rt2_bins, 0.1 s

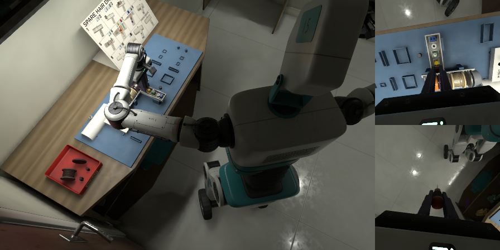R 331 -359 290, 0 0 -100, 20 98 0, 29. L 480 438 66, 0 0 -100, -79 61 0, 13. Base. Camera -255 363 1091, 43 -8 -90, -19 -98 0

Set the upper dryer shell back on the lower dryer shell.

0 128 128 128 128 128 128 255 128 128 128 128 128 128 199 128 128 128
